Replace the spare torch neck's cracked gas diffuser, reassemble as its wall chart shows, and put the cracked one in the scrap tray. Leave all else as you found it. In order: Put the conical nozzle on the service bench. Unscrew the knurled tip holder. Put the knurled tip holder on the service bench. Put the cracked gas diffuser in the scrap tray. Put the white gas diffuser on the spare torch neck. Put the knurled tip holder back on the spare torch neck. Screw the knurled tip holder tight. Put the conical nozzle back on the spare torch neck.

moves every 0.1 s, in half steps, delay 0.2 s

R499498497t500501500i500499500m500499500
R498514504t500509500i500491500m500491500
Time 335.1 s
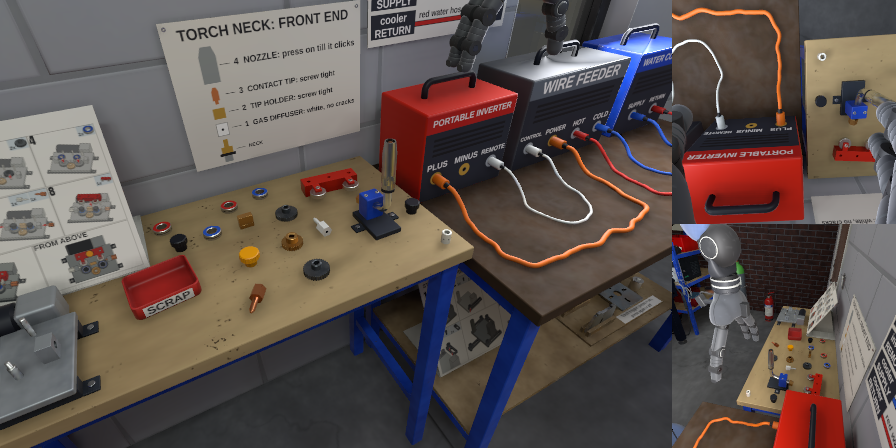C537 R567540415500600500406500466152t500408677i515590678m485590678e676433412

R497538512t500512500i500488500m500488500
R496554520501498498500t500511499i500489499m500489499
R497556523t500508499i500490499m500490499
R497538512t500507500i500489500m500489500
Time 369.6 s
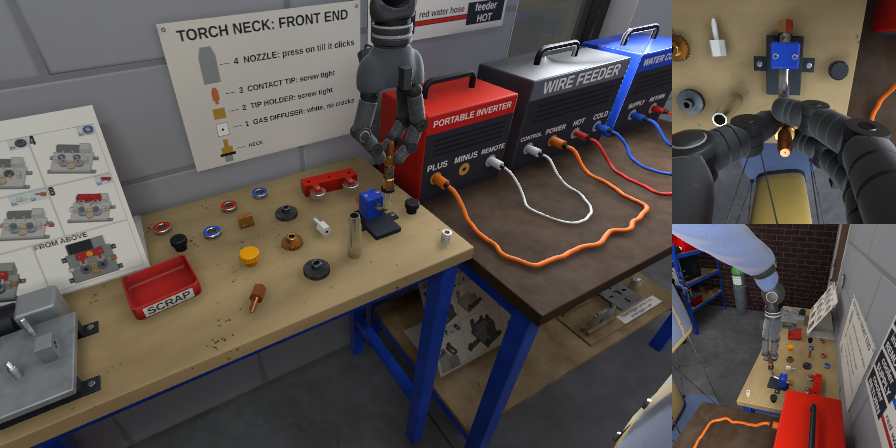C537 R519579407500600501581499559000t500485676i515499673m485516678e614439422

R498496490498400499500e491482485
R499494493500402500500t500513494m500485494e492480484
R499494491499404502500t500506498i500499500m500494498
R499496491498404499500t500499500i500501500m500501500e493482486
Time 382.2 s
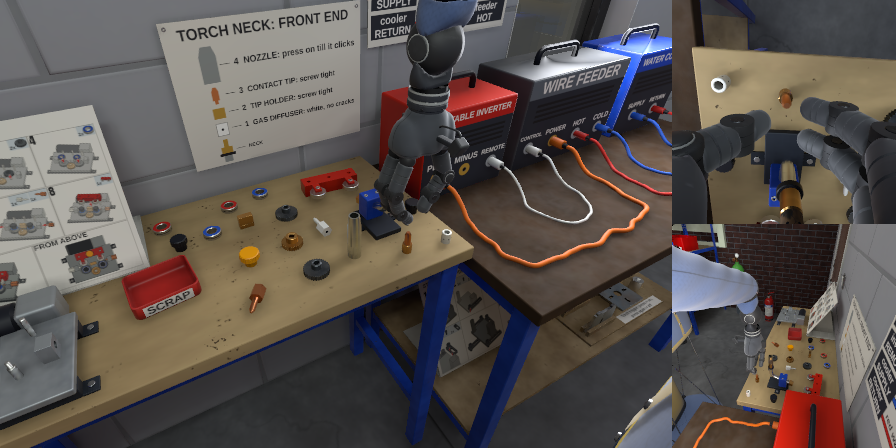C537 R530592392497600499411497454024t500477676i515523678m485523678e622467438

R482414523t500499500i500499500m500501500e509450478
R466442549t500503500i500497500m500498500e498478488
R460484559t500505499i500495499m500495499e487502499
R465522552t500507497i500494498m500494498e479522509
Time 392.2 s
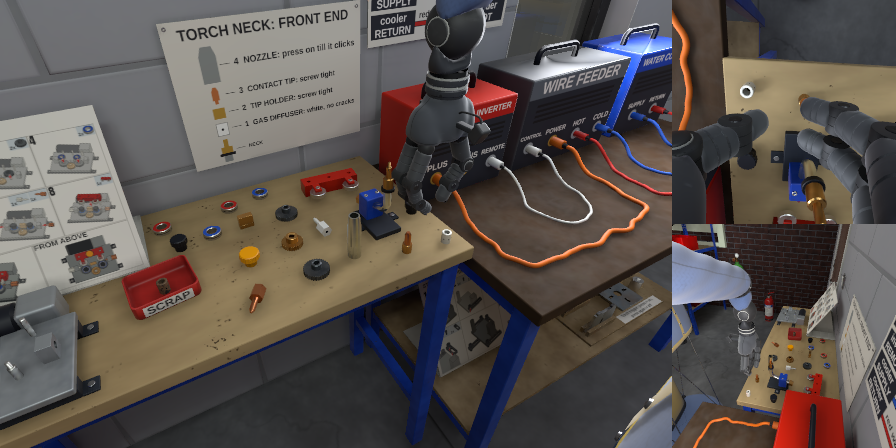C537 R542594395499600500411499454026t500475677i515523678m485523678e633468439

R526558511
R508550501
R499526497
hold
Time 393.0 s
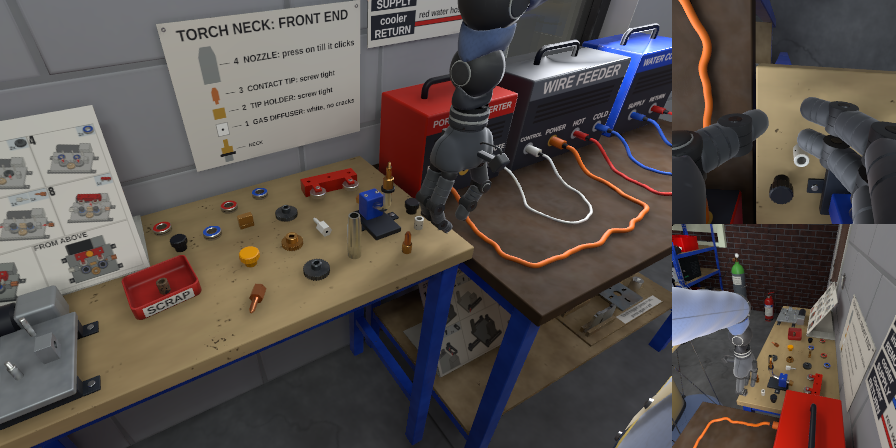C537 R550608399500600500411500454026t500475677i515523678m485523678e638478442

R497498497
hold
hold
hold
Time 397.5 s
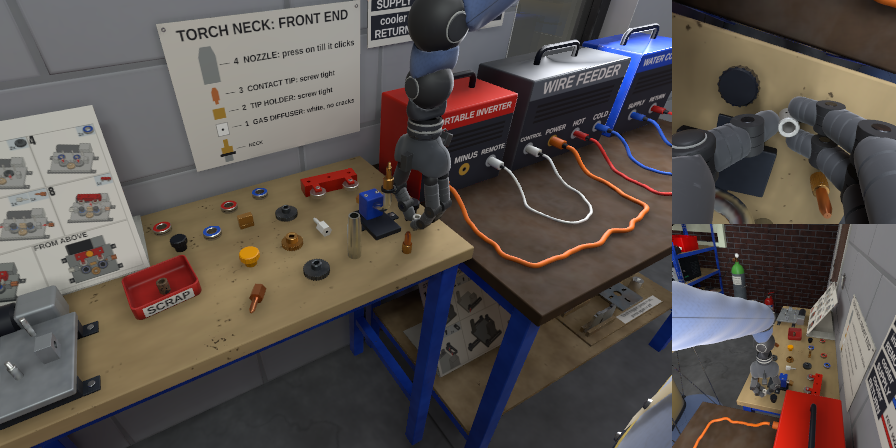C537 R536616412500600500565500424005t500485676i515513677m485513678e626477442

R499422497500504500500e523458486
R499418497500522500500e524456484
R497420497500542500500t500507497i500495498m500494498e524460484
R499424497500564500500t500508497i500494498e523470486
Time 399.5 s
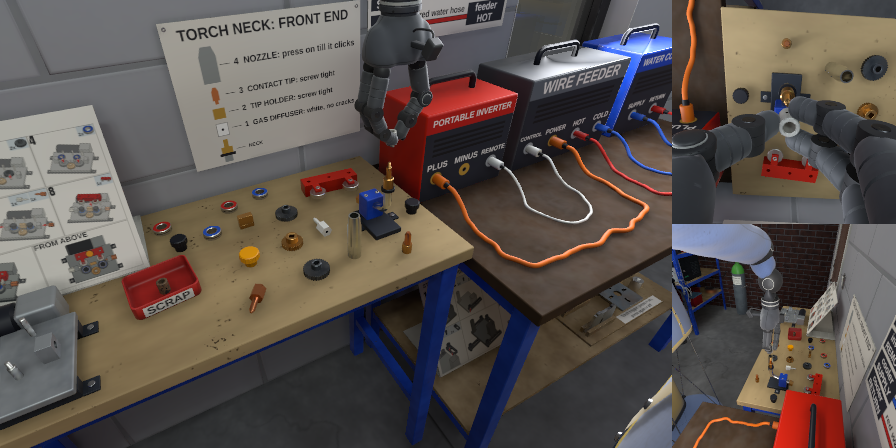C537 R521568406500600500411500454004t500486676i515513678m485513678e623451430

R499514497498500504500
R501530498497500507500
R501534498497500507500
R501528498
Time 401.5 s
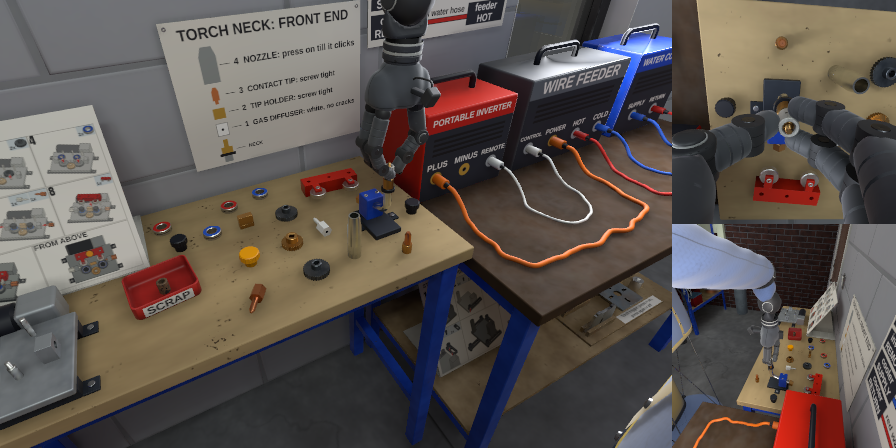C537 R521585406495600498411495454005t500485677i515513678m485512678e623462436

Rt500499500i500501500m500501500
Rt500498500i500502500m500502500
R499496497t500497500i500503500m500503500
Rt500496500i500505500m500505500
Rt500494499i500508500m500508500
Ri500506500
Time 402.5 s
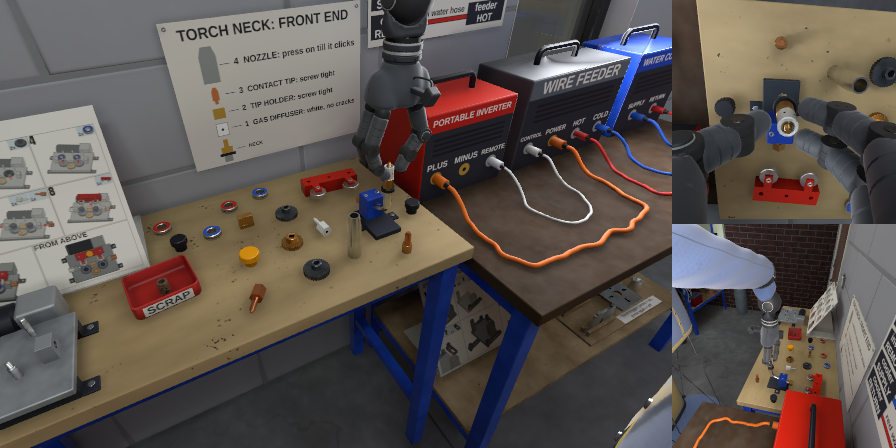C537 R521584406495600498411495454022t500477677i515522678m485521678e624462436

R500488496t500498500i500502500m500502500
R500472496
R500458494
R512452477501500498500e514472487
R525458456502500496500e513470486
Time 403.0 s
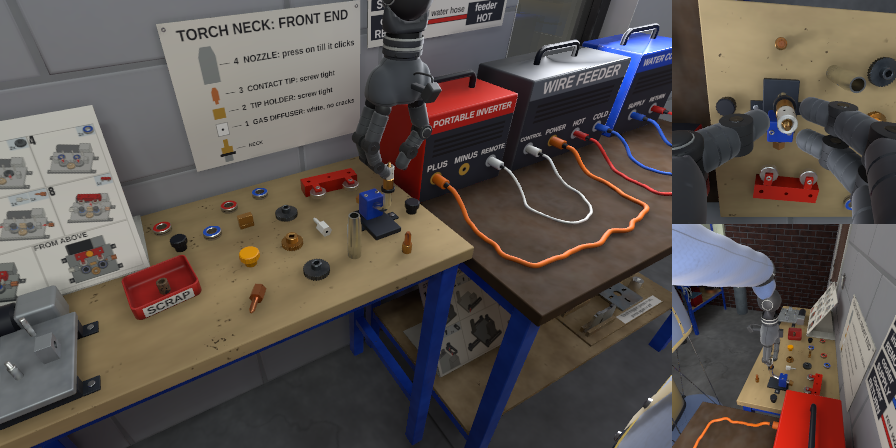C537 R521580406495600498411495454025t500475677i515523678m485523678e625459435

R535490439502500494500e503484493
R536530435502500494500e488508503
R524566454502500494500e471534516
R509586478e461548520
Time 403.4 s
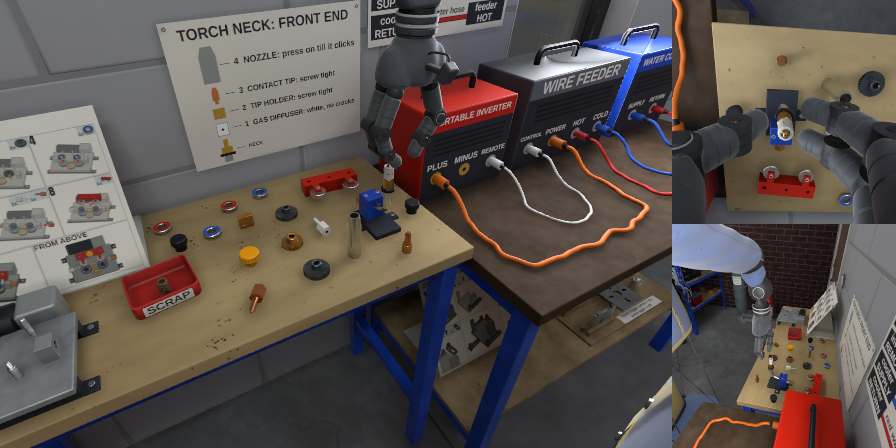C537 R527576396497600499411497454026t500475677i515524678m485523678e625455433

R501590492e465552520
R502580496501500498500e475554522
R502562494e483548519
R502546496e489538515
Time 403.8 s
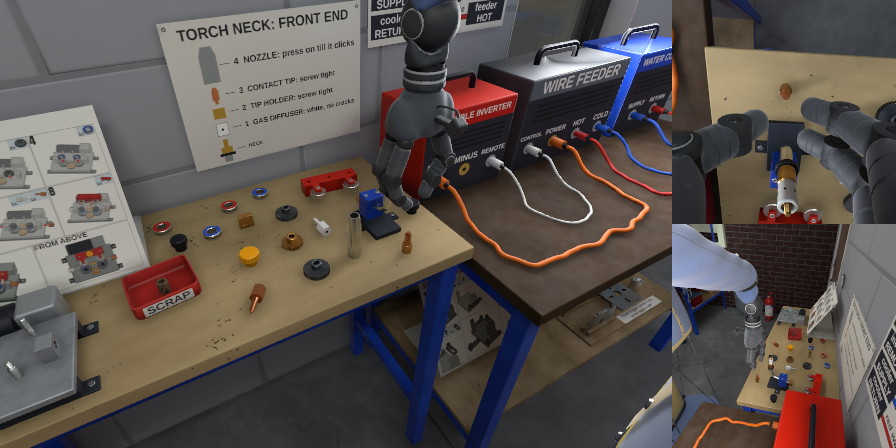C537 R529595392500600500411500454026t500475677i515524678m485523678e616466437

R501524498e499518508
Re505508504
hold
hold
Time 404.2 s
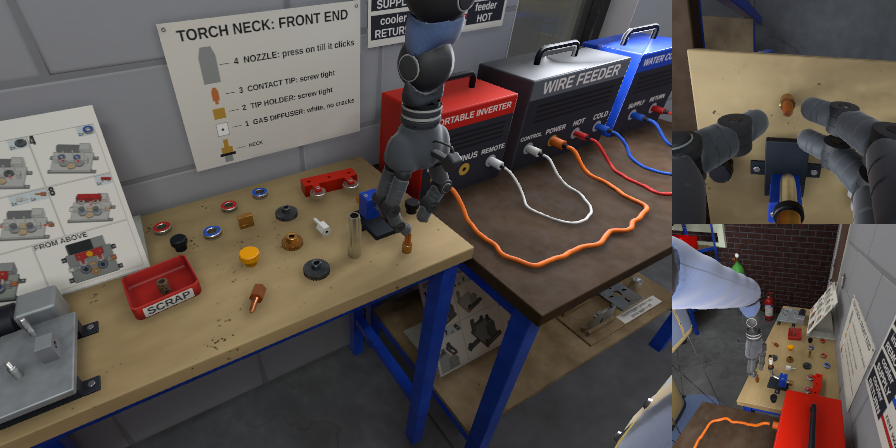C537 R530604392500600500411501454026t500475677i515524678m485523678e614470438

R499514497t500502500i500498500m500498500
R499532497t500503499i500499500
R499542497t500502500i500498500
R499542497t500503499m500498500e491534511
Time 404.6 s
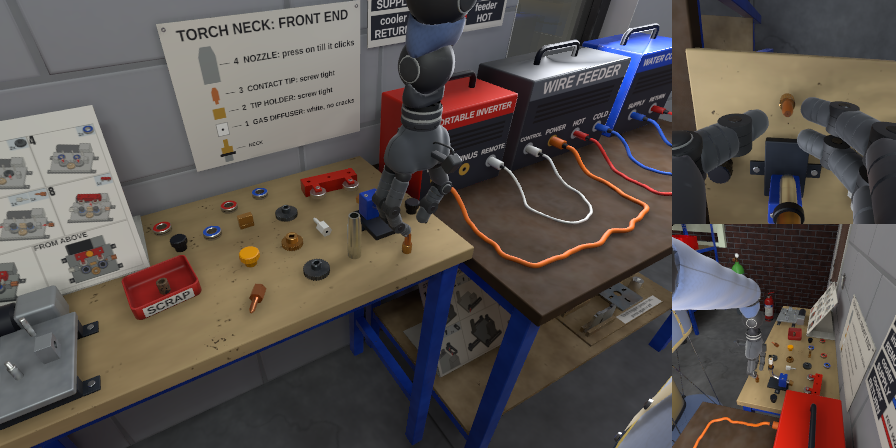C537 R530606392500600500411500454025t500476677i515523678m485523678e613473439

R500536496t500502500i500498500m500497500e492524508
R500528496t500504500i500496500m500496500
R500518496m500496500
R501510498t500504500i500496500m500496500
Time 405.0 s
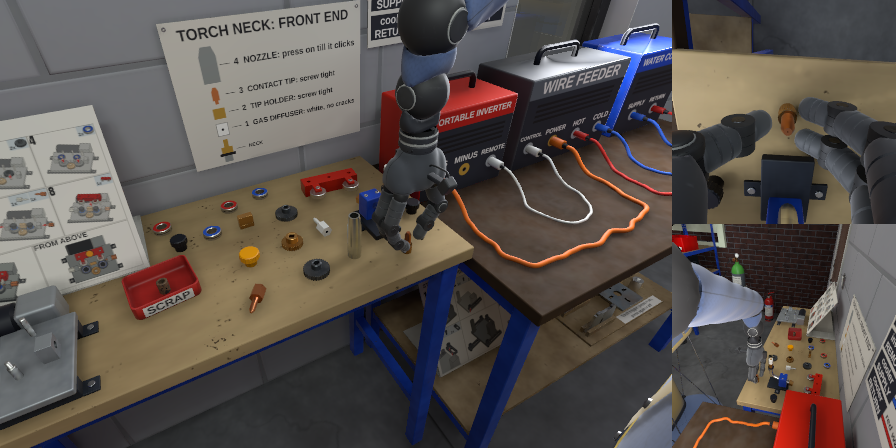C537 R529615392500600500411500454019t500479676i515521678m485520678e610478441

R501504498t500504500i500496500m500495500
Rt500504500i500496500
R499498497t500504500i500496500m500495500
Rt500499500i500496500m500501500
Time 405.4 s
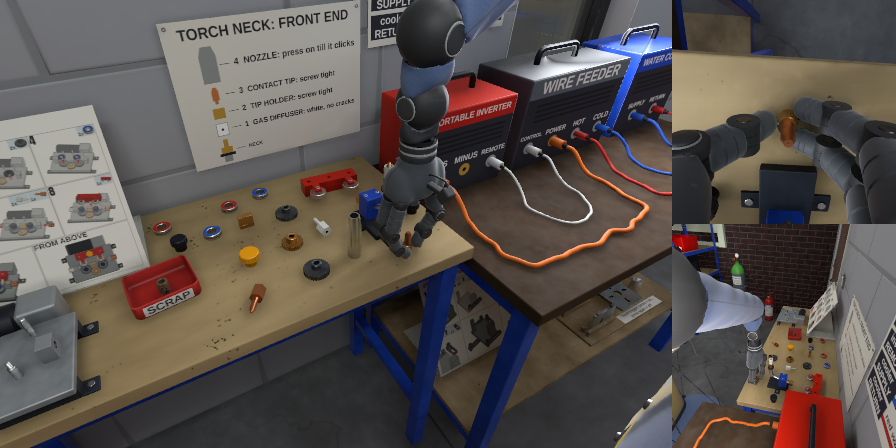C537 R530617392500600500411500454010t500483676i515516678m485515678e610480441

Ri500496500m500501500
Ri500496500
Rt500502499i500500499m500497499
Rt500506498i500498498m500495498
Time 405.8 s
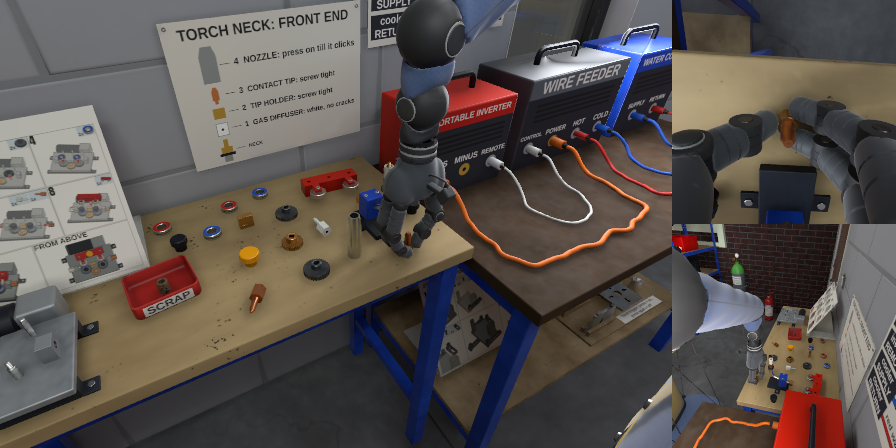C537 R529617392500600500411500454008t500483676i515513678m485515678e610480441

Rt500505499i500499499
Rm500497499
R499494497t500504499i500497500m500496499
R499478497t500505498i500496499m500495499
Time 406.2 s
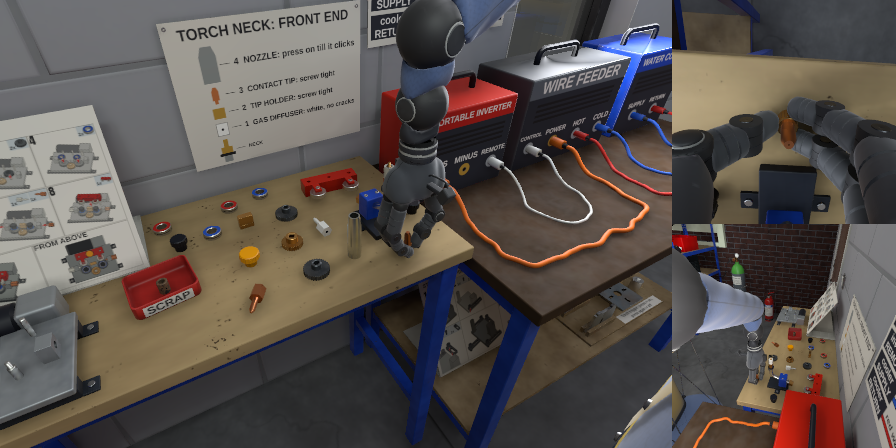C537 R529618392500600500411500454005t500485676i515512677m485513678e610480441

R499460497
R499442497t500506498i500496498m500494498
R500430496e526456489
R499434497t500507497i500495498m500493497e524456489
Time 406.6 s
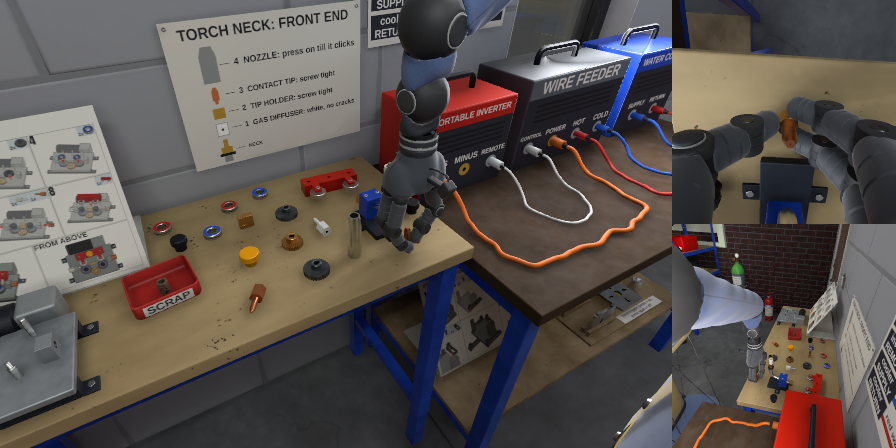C537 R529612392500600500411500454005t500485676i515511677m485513678e612475440

R499444497500492500500t500508497m500492497e522466490
R499458497498458499500i500495498e517470490
R499464497498422499500
R499468497500408500500
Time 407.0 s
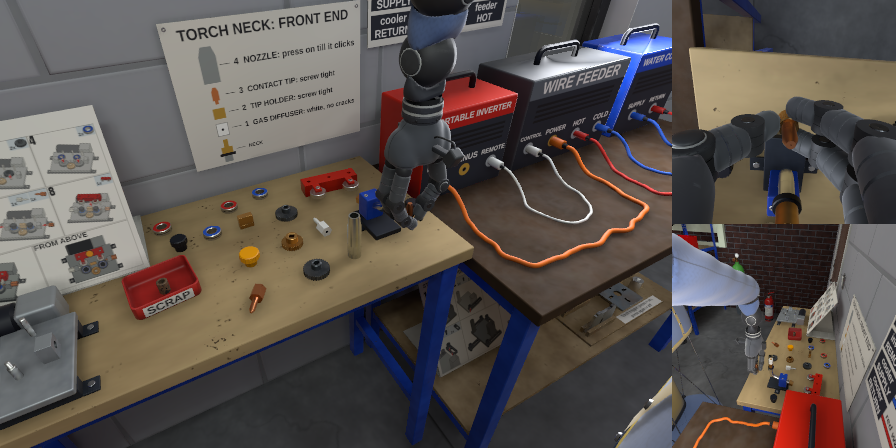C537 R529599392500600500414500448003t500486676i515511677m485513678e616466437

R499468497500406500500e509474489
R499468497501404498500e505470487
R499468497501404498500e507472488
R499468497500406500500e512474488
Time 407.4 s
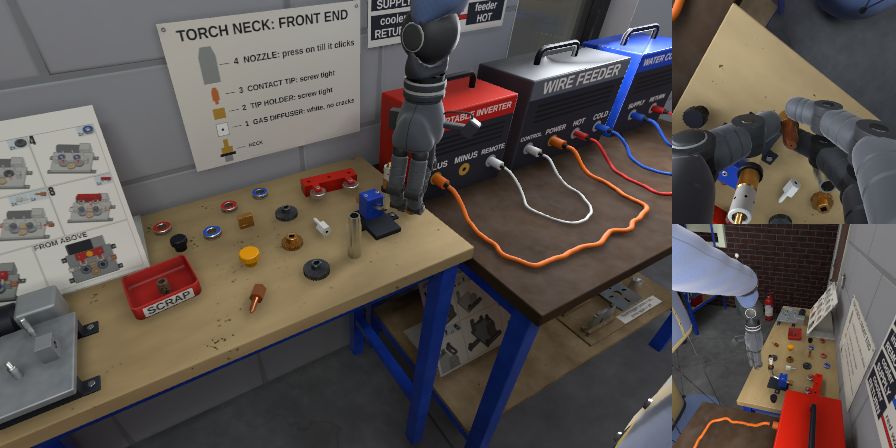C537 R529592392500600500467500405003t500486676i515510677m485513678e618459434

R499468497500406500500e514474488
R501468498500404500500e512476488
R501468498500404500500e512476488
R499468497498406499500i500496499m500491496e512476488
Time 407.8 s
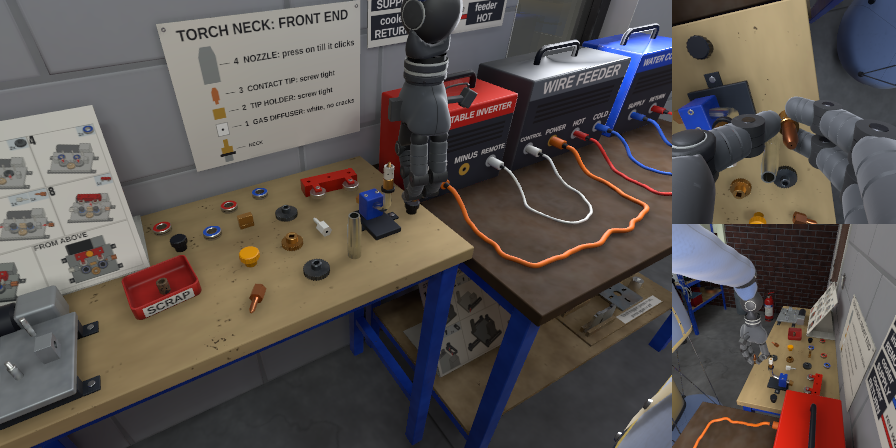C537 R529586392500600500539500408003t500486676i515510677m485513678e620453431

R498468499500406500500e511476485
R496468498500408500500e510478487
R496470500500410500500e509480489
R493472506500408500500e507480488
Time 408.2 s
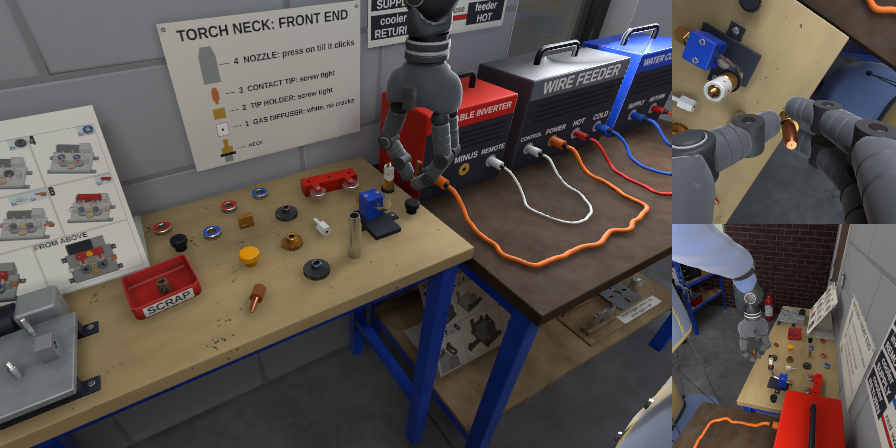C537 R529579392500600500590500457003t500486676i515510677m485513678e622447428

R492474510500410500500e505482487
R488478512500412500500e503484488
R488482512500412500500e499486491
R487486516500412500500e497488492
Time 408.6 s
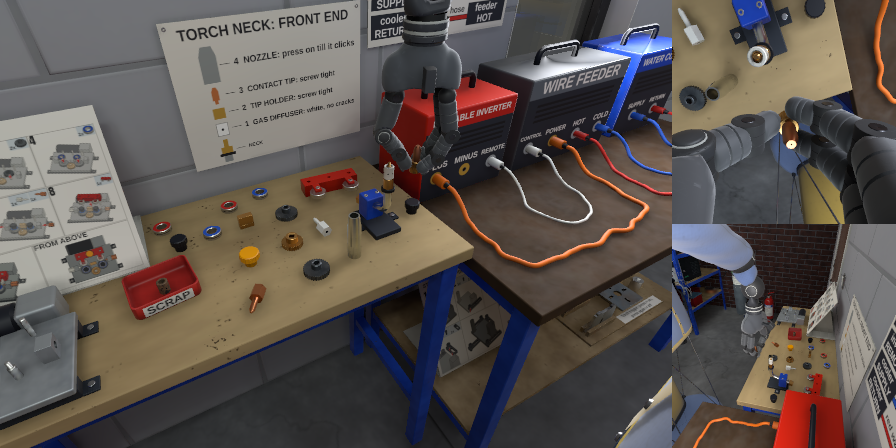C537 R528574394500600500597500524003t500486676i515510677m485513678e622442424

R483490519500412500500e494490493
R483496519500412500500e492494494
R483496519500414500500e490492493
R484498517500414500500e490492493
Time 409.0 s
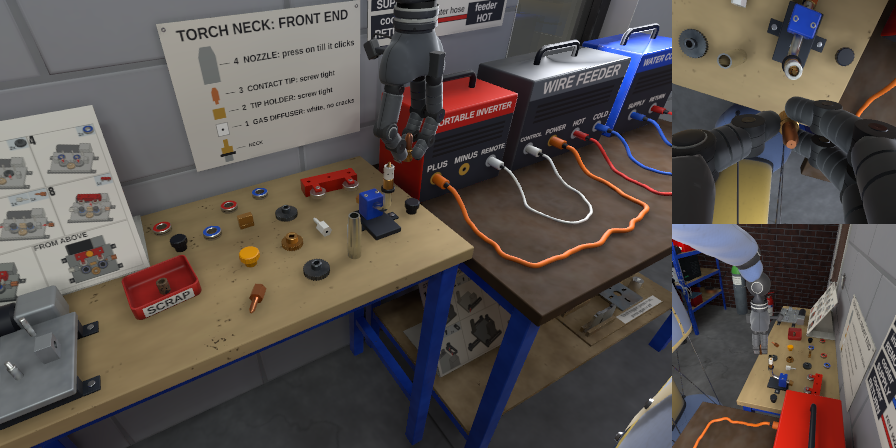C537 R525572398500600500561500579003t500486676i515510677m485513678e621439422

R486502518502410501500e488494493
R486506518502410501500e487496495
R491514511500428500500e487500499
R494520504500450500500
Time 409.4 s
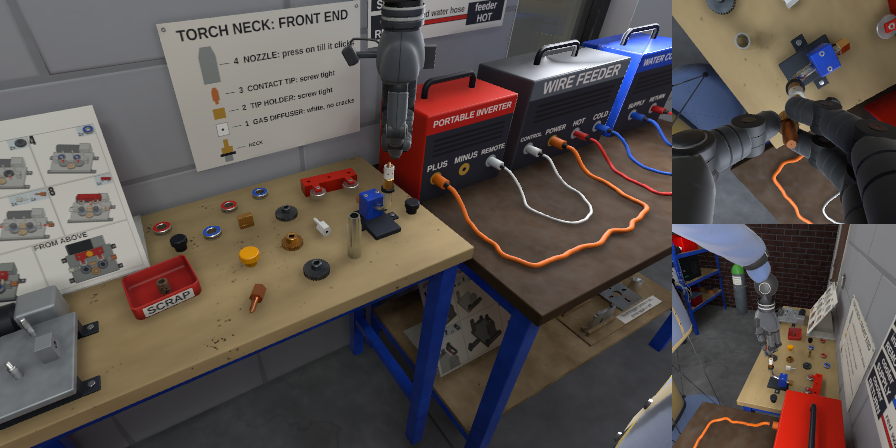C537 R521573403500600500498500600003t500486676i515510677m485513678e617436420

R497514501502472501500
hold
hold
hold
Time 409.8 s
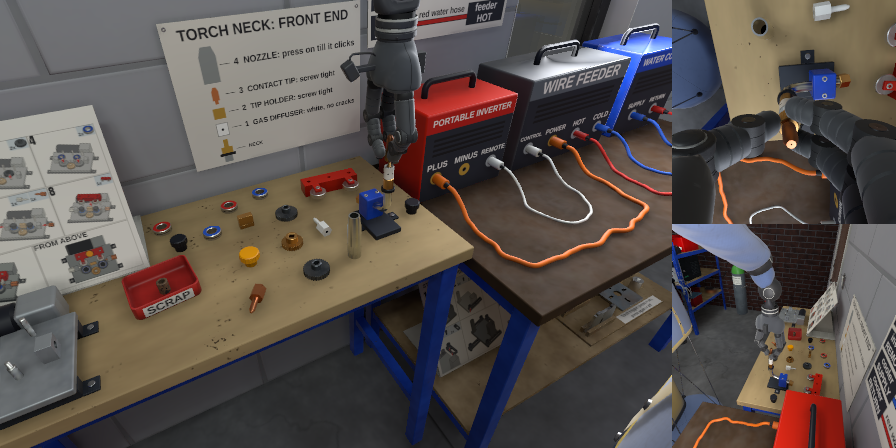C537 R520576405500600501465500594003t500486676i515510677m485513678e615437420

hold
R497500497t500510496m500490496
R496502498
R496504498i500495498m500489496
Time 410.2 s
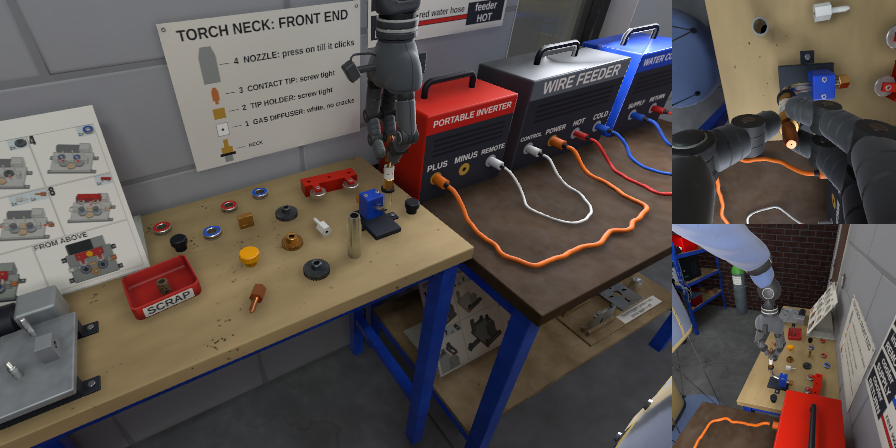C537 R520576405500600501466499594003t500486676i515510677m485513678e615437420

R499506497
R499506497500512500500
R499504497500538500500
R499500497500558500500
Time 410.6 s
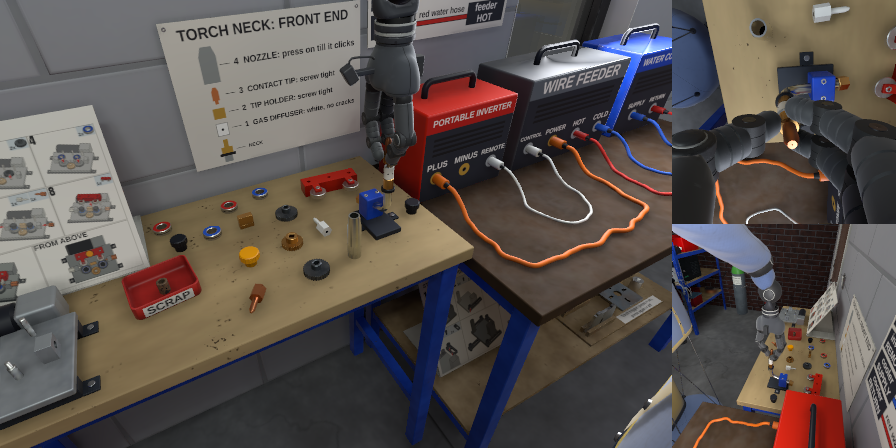C537 R520578405500600501467499594002t500487676i515510677m485513678e615438421

R497498497500564500500i500498499
R496496498500566500500
R496498498500566500500
R496500498502566501500
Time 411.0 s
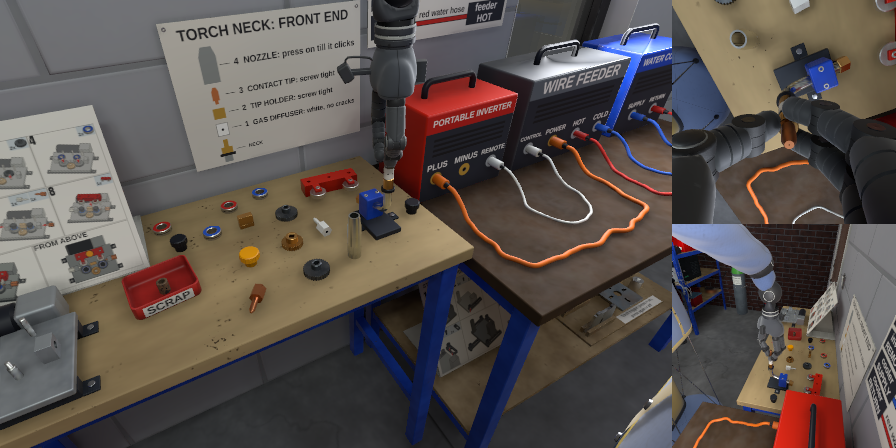C537 R520578405500600500509500600001t500486676i515508676m485513678e615442424

R498500499502566501500
R498500499500564500500
R499500497500564500500
R499500497500566500500
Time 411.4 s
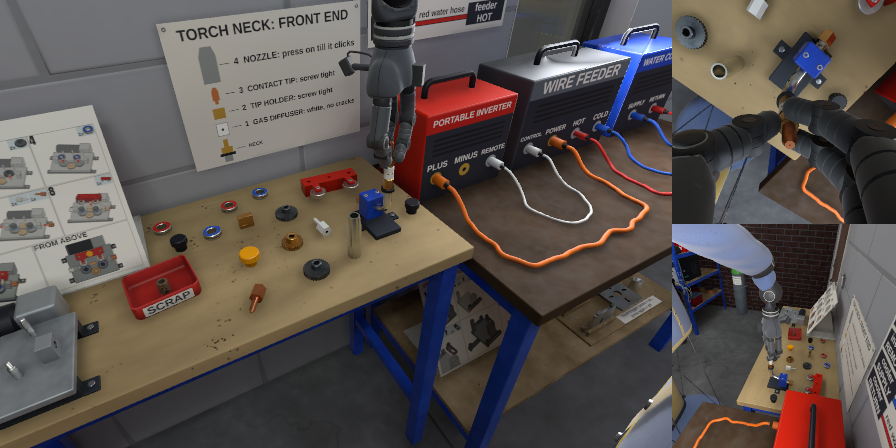C537 R519578405500600500556500583001t500486676i515508676m485513678e616446427

R499500497500566500500
R499500497500564500500
R501500498500564500500i500499501m500488495
R501500498502566501500
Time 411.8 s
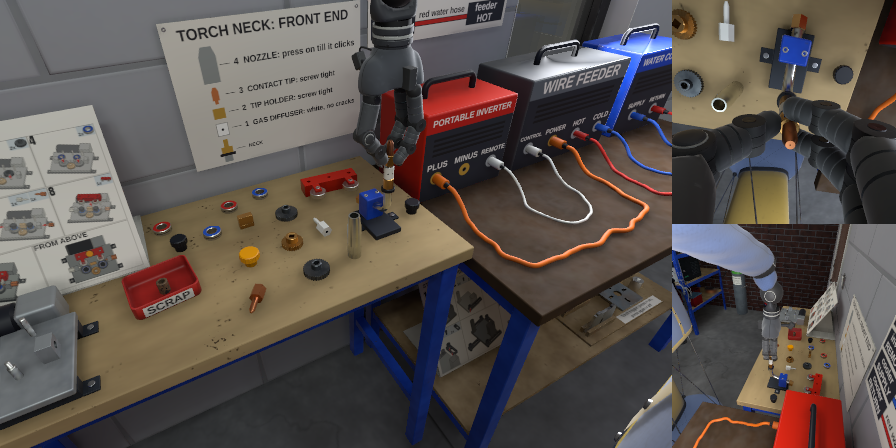C537 R519578406500600500589500546001t500487676i515509676m485513678e617450429

R501500498502566501500
R502500496500566500500
R502500496500564500500
R502500496500564500500
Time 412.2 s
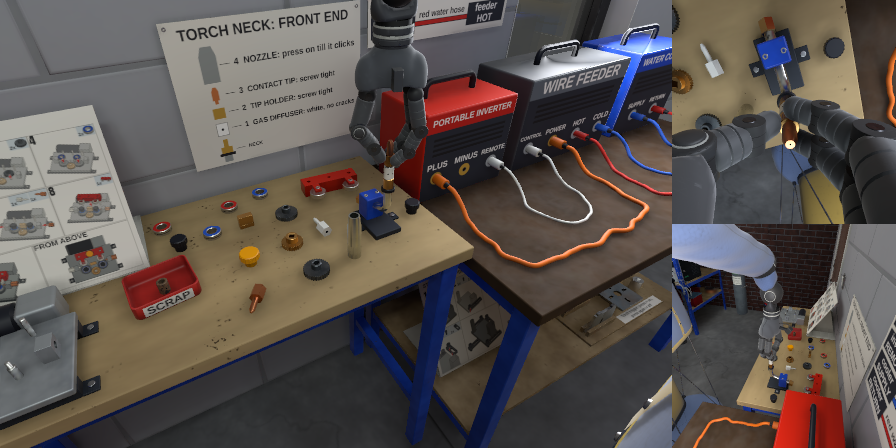C537 R519578406500600500600500498001t500487676i515508677m485512678e618454432

R502500496500566500500
R500500496500566500500
R500500494500566500500
R500500494500566500500
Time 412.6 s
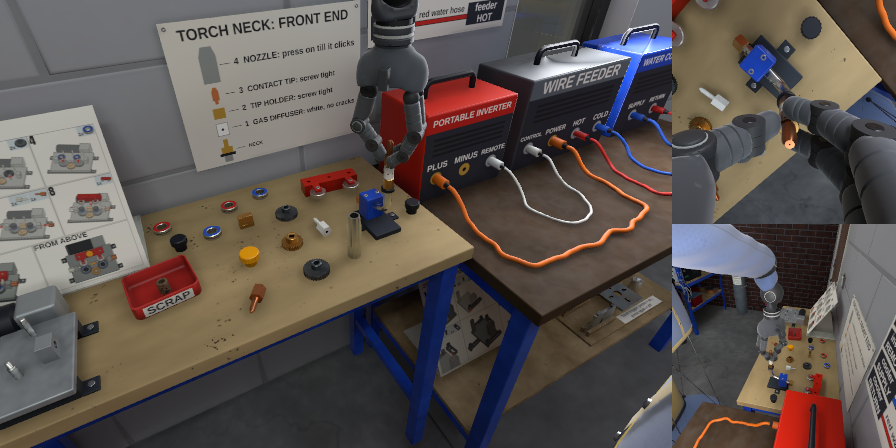C537 R519578407500600500587500451001t500487676i515508677m485512678e619458434

R500500494500566500500
R500500494500564500500
R500500494500564500500
R500500494500564500500
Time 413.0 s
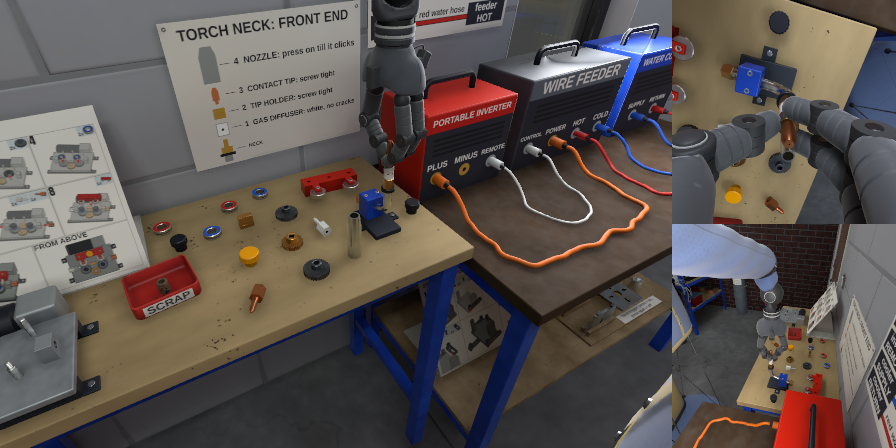C537 R520578407500600500552500415001t500486676i515508677m485512678e620461435

R500498494500566500500
R500500494500566500500
R499500493500566500500t500511495i500501500
R499500493500566500500
